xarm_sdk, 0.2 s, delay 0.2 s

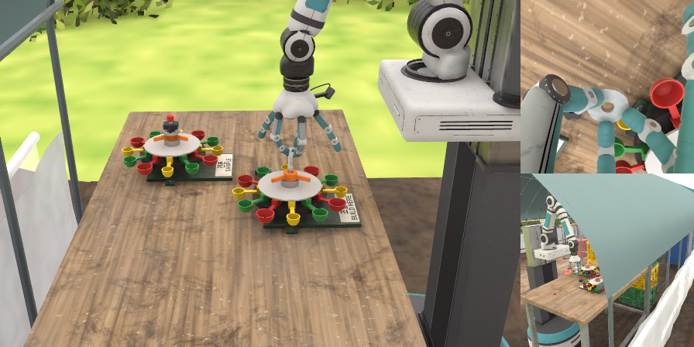R 374 14 88, 0 -1 -100, 38 92 -1, 27, tips 0 -19 144, 96 -31 142, 14 19 145, -15 18 145, -97 -32 141. Base. Camera 462 1385 722, 0 -89 -46, -100 1 -1
arm.set_servo_cartesian([374.0, 13.7, 88.1, -179.5, 0.5, 157.6])
arm.set_gripper_position(147)
arm.move_thumb(0.0, -18.7, 143.5)
arm.move_index(96.4, -31.4, 141.5)
arm.move_middle(13.7, 19.0, 144.8)
arm.move_ring(-14.6, 17.7, 145.1)
arm.move_little(-97.0, -31.6, 141.0)
base.move(0.0, 0.0, 0.0)

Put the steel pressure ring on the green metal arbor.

arm.set_servo_cartesian([383.2, 94.6, 154.4, -179.5, 0.3, 171.2])
arm.set_gripper_position(67)
arm.move_thumb(0.0, 0.3, 131.5)
arm.move_index(90.1, -28.8, 144.7)
arm.move_middle(2.8, 3.1, 134.6)
arm.move_ring(-1.5, 2.8, 134.1)
arm.move_little(-88.6, -28.9, 145.2)
base.move(0.0, -0.1, 0.0)
